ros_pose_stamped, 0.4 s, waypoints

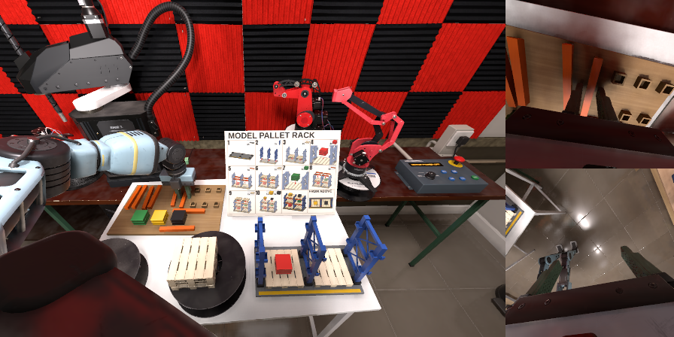R 338 -409 313, 0 -1 -100, 0 -100 1, 110. L 527 510 23, 0 0 -100, 45 -89 0, 26. Base. Head 27 40. Camera 178 39 598, 68 35 -64, 45 -89 0
right_pose: {position: {x: 0.3380, y: -0.4089, z: 0.3127}, orientation: {x: 1.000, y: 0.000, z: 0.000, w: 0.003}}
right_gripper: {position: 0.1100}
left_pose: {position: {x: 0.5267, y: 0.5105, z: 0.0234}, orientation: {x: -0.973, y: -0.232, z: 0.000, w: 0.002}}
left_gripper: {position: 0.0257}
base: {forward: 0.0000, left: 0.0000, turn_left: 0.000}
head: {pan: 0.470, tilt: 0.699}

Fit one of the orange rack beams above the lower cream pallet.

left_pose: {position: {x: 0.5268, y: 0.5103, z: 0.0232}, orientation: {x: -0.973, y: -0.231, z: 0.000, w: 0.002}}
left_gripper: {position: 0.0077}
